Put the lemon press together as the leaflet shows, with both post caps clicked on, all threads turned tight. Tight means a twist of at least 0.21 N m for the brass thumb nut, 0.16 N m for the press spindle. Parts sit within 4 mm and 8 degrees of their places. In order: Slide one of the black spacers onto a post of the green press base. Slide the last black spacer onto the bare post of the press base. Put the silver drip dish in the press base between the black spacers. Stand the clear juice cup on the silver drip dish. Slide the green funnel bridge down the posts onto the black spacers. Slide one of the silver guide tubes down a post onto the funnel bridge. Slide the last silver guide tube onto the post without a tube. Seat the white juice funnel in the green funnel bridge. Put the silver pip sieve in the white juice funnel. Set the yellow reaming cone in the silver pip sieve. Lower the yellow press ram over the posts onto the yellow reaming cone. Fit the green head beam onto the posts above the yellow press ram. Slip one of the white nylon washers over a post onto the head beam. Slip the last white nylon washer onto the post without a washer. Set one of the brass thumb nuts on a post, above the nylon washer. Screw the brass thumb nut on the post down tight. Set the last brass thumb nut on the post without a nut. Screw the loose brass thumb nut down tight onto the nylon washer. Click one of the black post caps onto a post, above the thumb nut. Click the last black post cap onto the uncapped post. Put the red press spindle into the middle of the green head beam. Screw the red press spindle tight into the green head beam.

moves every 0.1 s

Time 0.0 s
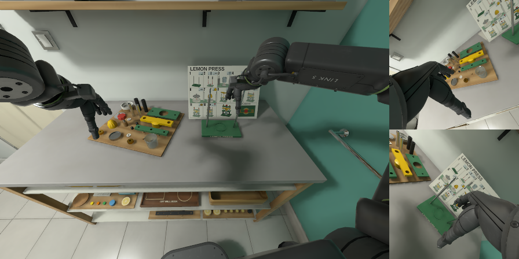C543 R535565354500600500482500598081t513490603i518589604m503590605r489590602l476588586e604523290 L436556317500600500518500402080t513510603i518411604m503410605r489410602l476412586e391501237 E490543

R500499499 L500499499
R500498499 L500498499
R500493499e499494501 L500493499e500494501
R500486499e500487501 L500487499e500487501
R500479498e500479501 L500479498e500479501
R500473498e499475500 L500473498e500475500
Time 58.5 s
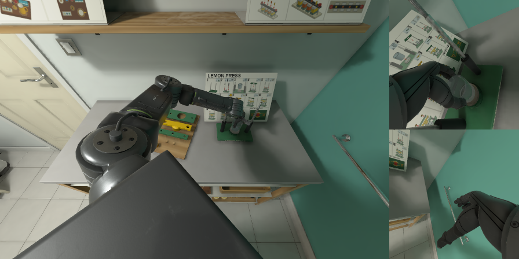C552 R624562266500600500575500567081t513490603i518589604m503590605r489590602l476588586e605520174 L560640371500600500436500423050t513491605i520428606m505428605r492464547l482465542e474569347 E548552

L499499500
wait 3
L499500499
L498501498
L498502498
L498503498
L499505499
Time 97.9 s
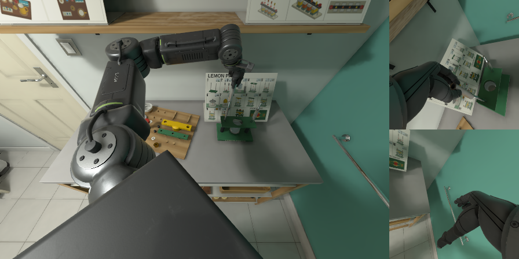C552 R624562266500600500575500567081t513490603i518589604m503590605r489590602l476588586e605520174 L542578371500600499436499423010t513471604i520450605m504448605r492465547l482465543e451542348 E548552

hold
L498499499t499489497m501507497r499499499
hold
hold
hold
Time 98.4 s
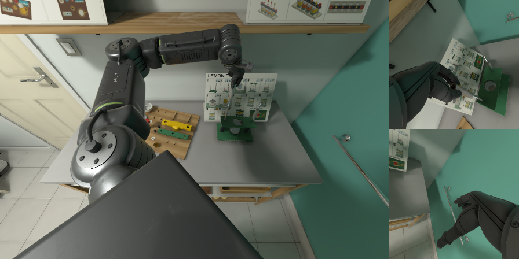C552 R624562266500600500575500567081t513490603i518589604m503590605r489590602l476588586e605520174 L542578371500600499436499423010t511472604i519451605m506448605r491464547l482465543e451542348 E548552

hold
L501500499t501492497i500502499m499505498
L502502499
L501504499
L500505499
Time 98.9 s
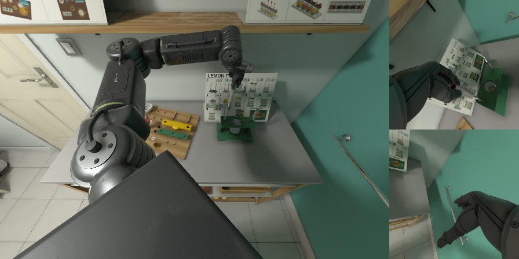C552 R624562266500600500575500567081t513490603i518589604m503590605r489590602l476588586e605520174 L542579371500600499436499423010t512472604i520450605m505448605r491464547l482465543e451543348 E548552

L500505499
L500505499
L499505499
L499506499t501491498i500503499m500506498
L499506499501500499500
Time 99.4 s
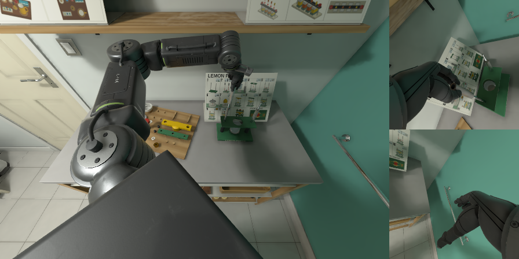C552 R624562266500600500575500567081t513490603i518589604m503590605r489590602l476588586e605520174 L542582372500600499436499423010t512472604i520450605m505448605r491464547l482465543e451544348 E548552

L498506499
L498505499500500499500t500490497i499503499m500506497
L498505499500500499500
L498505499500500498500m500507497
L498506499t501490497i499504499
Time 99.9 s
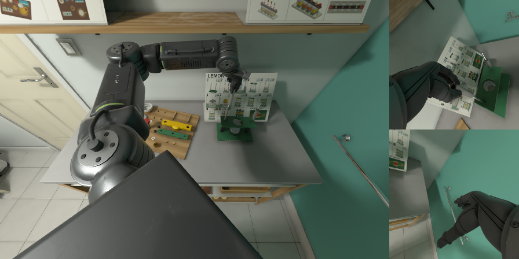C552 R624562266500600500575500567081t513490603i518589604m503590605r489590602l476588586e605520174 L542585372502600500436501423010t512472604i520450605m505448605r491464547l482465543e450545348 E548552

L498506499t501489496
L499506499500500499500
L499506499
L499506498
L499506498
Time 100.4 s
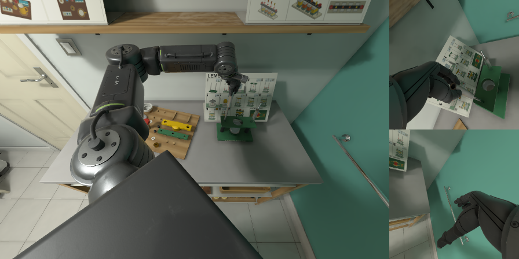C552 R624562266500600500575500567081t513490603i518589604m503590605r489590602l476588586e605520174 L542588371503600500436502423010t513472604i520450605m505448605r491464547l482465543e449546348 E548552

L499505499
L499505499
L499506499
L500506499
L500505499
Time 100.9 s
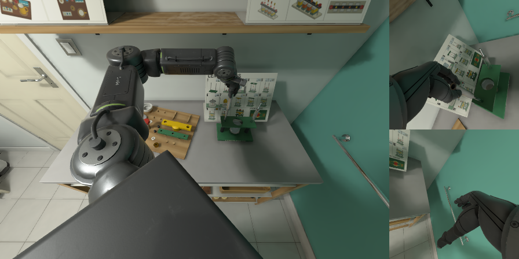C552 R624562266500600500575500567081t513490603i518589604m503590605r489590602l476588586e605520174 L542591372503600500436502423010t513472604i520450605m505448605r491464547l482465543e449547348 E548552

L499503499
hold
L499500499
hold
hold
L499508500496500495500t501490497
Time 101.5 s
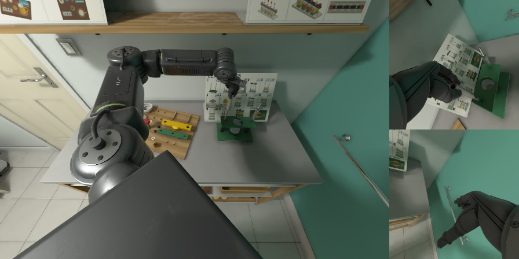C552 R624562266500600500575500567081t513490603i518589604m503590605r489590602l476588586e605520174 L542592372503600500436502423010t513472604i520450605m505448605r491464547l482465543e449547348 E548552

L498517500491500490500t501491498i500503499
L497526501488500486500t501492498m499506497
L496531501487500484500
L496535501487500484500m500505498
L497537500488500485500i499502499e489511496
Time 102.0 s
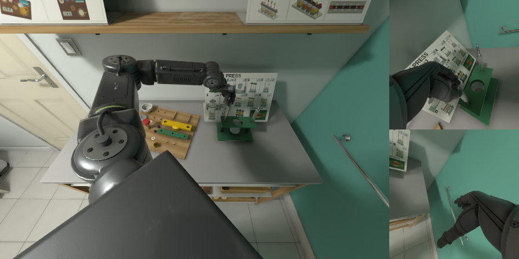C552 R624562266500600500575500567081t513490603i518589604m503590605r489590602l476588586e605520174 L542605372524595481436501423010t513472604i520450605m505449604r491464547l482465543e443552346 E548552

L498533500492500489500t500492498e495507498
L499527499
L499519499
L500513498
L500506498
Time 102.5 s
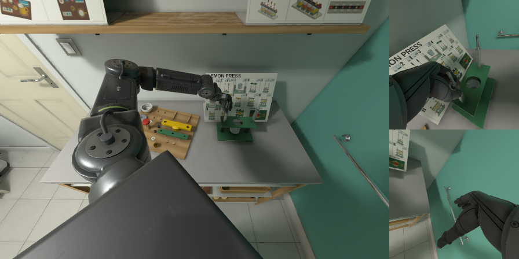C552 R624562266500600500575500567081t513490603i518589604m503590605r489590602l476588586e605520174 L542615372530592477436502423010t513473605i520450605m505449604r491464547l482465543e442555346 E548552

L500503498
hold
L500500499
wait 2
L499499499t499496499i500501500m500502500
Lt500501500i500501500m500501500
L499498499i500499500m500499500
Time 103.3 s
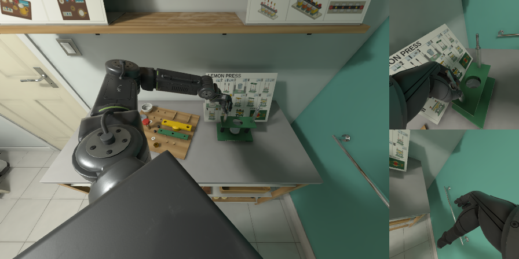C552 R624562266500600500575500567081t513490603i518589604m503590605r489590602l476588586e605520174 L542615372530592477436502423012t513474605i520450605m505448605r491464547l482465543e443555346 E548552

Lt500502500i500498500m500498500
Lt500502500i500497500m500498500
L499497499t500503500i500497500m500497500
L495487502t500506500i500493500m500494500r500501503l500501503
L489477506m500495500
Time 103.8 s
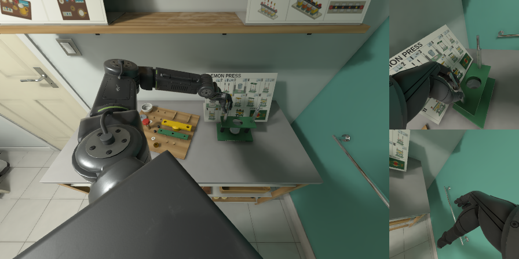C552 R624562266500600500575500567081t513490603i518589604m503590605r489590602l476588586e605520174 L541613372530592477436502423022t513478605i520444605m505443605r491465548l481466544e442555346 E548552

L474475512500497502500i500495500r500502506l501502505
L460482517500494503500l500500503
L449494520501491504500t500506500i500494501m500494501r500500503
L444503521501489504500t500511500i500489501m500489501r500500502l500500501
L442510520501488505500t500516500i500484500m500484501l500500501
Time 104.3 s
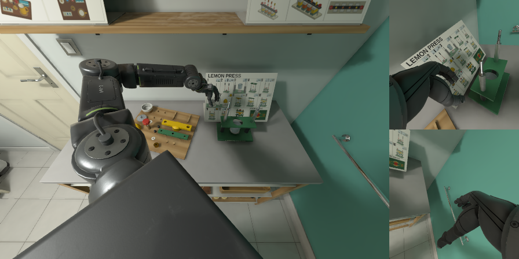C552 R624562266500600500575500567081t513490603i518589604m503590605r489590602l476588586e605520174 L524608380529594480444500417037t513485605i520436606m505436605r491466553l481466548e430552340 E548552

L441514520501488505500t500518500i500482500m500482500r500500502
L442515520501487506500t500519499i500482499m500482500l501500501
L442516520501486506500t500514498m500486499
L442516520501485506500i500494498
L442516520501485507500t500503499
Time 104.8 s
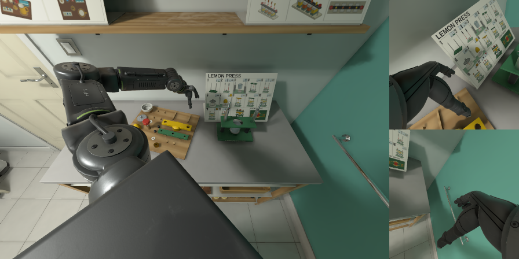C552 R625562266500600500575500567081t513490603i518589604m503590605r489590602l476588586e606520174 L496616390524596488464497407080t513509603i520413605m506412605r491466555l482466549e419551333 E548552

L442516520501485507500l500501501
L442516519501484507500
L442516519501484507500
Re500500500 L443516519501484507500e492502493
L443516520501484507500
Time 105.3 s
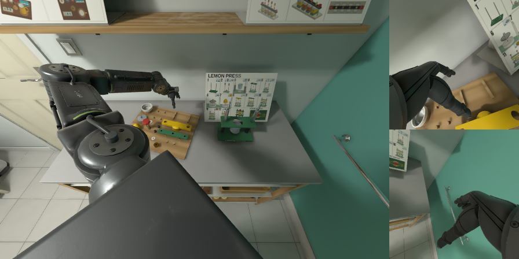C552 R625562266500600500575500567081t513490603i518589604m503590605r489590602l476588586e606520174 L470624400516598493488495401080t513510603i520415606m505411605r491466555l482467550e414550328 E548552

L443515520502485507500
L442515520501485507500
L442515520501485506500
L442515520501486506500
L442515520502486506500
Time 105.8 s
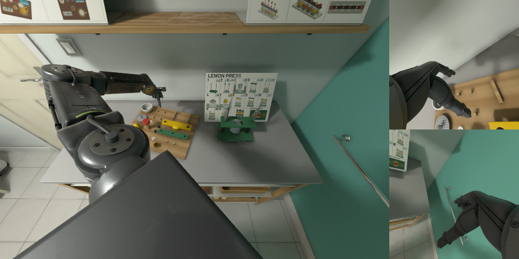C552 R625562266500600500575500567081t513490603i518589604m503590605r489590602l476588586e606520174 L444631410509600497511496401080t513510603i520415606m505411605r491466555l482467550e413550328 E548552

L443515520502487506500
L444516520502488506500
L446517519501489505500
L450519518501491505500
L464519513501493504500
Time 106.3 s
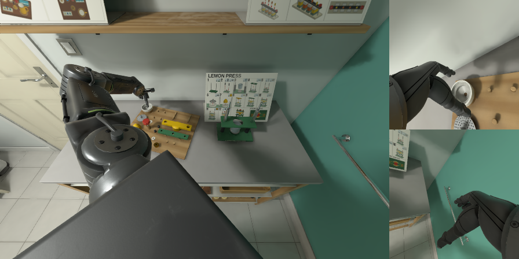C552 R625562266500600500575500567081t513490603i518589604m503590605r489590602l476588586e606520174 L420639418502600499528499404080t513510603i520415606m505411605r491466555l482467550e419553333 E548552

L479518508
L491512503
L497506501
Li500497499
hold
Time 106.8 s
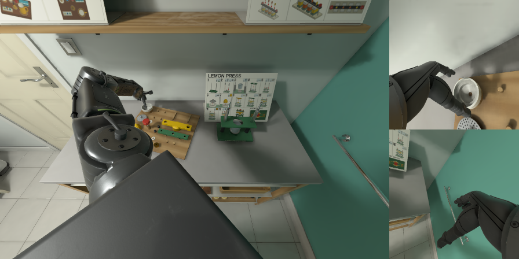C552 R625562266500600500575500567081t513490603i518589604m503590605r489590602l476588586e606520174 L416643420500600500530500405080t513510603i520414605m505411605r491466555l482467550e424557336 E548552

hold
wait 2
L501499498
hold
L501499498
hold
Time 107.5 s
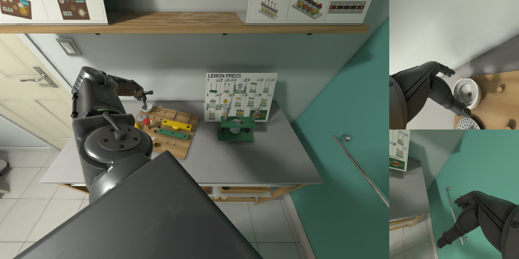C552 R625562266500600500575500567081t513490603i518589604m503590605r489590602l476588586e606520174 L416644420500600500530500405080t513510603i520414605m505411605r491466555l482467550e424557336 E548552

hold
L501503498
L501508498
L500513498
L499514499
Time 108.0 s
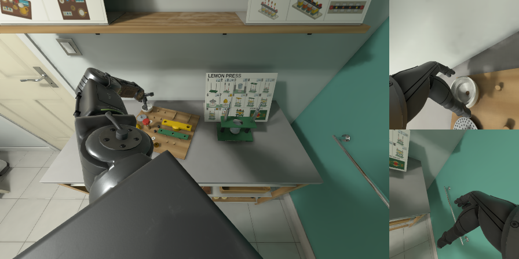C552 R625562266500600500575500567081t513490603i518589604m503590605r489590602l476588586e606520174 L417647420500600500530500405080t513510603i520413605m505411605r491466555l482467550e425559337 E548552

L500514499501499500500
L500512499t500493501i500502500m500504500
L500510498t500491501i500507500m500509500
L499506499500500500500t500492501i500509500m500512500
Lt500494500m500506500
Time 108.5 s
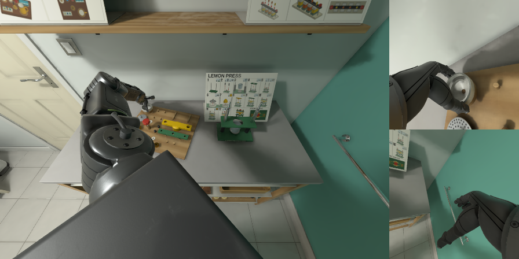C552 R625562266500600500575500567081t513490603i518589604m503590605r489590602l476588586e606520174 L417652420500600500531500405070t513503604i520420606m505420605r491466555l482467550e429562338 E548552

Lt500497500i500497499m500500501
Lt500491501i500499500m500501500r500500499l501500499
Lt500486501i499504501m500506500r500500497l501500498
Lt500484501i499507502m500509500
L500497499l501500498
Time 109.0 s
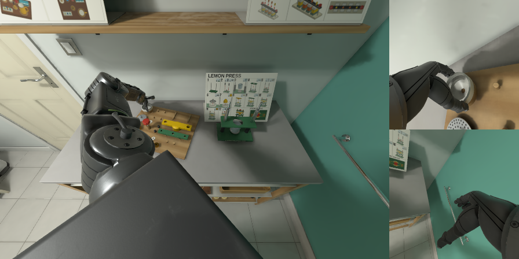C552 R625562266500600500575500567081t513490603i518589604m503590605r489590602l476588586e606520174 L417652420500600500531500405068t513500604i520419606m505419605r491466553l482467548e429563338 E548552

L500487499t500483500i500508501m500511500r500500498l501500498
L501475498r500500498
L505462493500502500500r500500498l500500498
L512453487500505500500
L522452478500507500500r500500498l500500498
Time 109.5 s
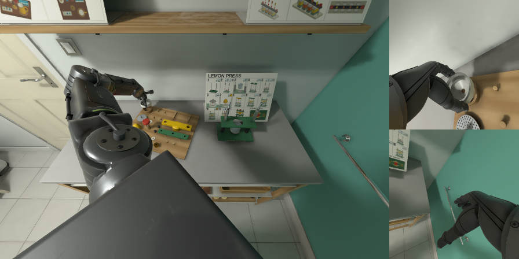C552 R625562266500600500575500567081t513490603i518589604m503590605r489590602l476588586e606520174 L419639418500600500527500404068t513500604i520420606m506420605r492466551l482467545e421555334 E548552

Re500499501 L532455470500509500500e462482466
L540462464500510500500e467489466
L545470461500510499500t501483500r500499498l500499499
L547476459500511499500
L549480458499512499500
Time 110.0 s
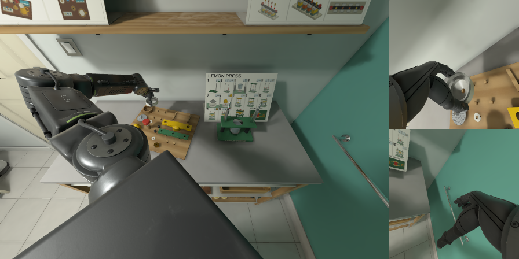C552 R625562266500600500575500567081t513490603i518589604m503590605r489590602l476588586e606520174 L437625402499600501513501401068t513500604i520420606m506420605r492465548l482466544e407549320 E548552

L550483458499512499500
L551485458499512499500
L552488459499512499500
L552489459499512500500e499502499
L553491459499511500500
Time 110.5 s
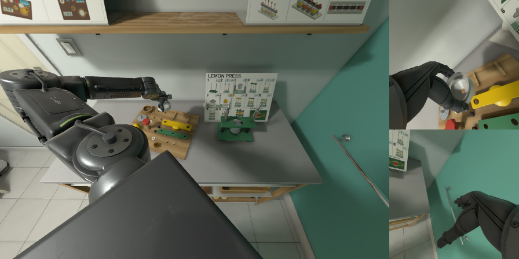C552 R625562266500600500575500567081t513490603i518589604m503590605r489590602l476588586e606519174 L460619385499600501495501400068t513500604i520420606m506420605r492465548l482466544e404547316 E548552

L553492460499511500500
L554493461499509499500
L554494461499508499500
L555496462499507499500
L556496463499506500500
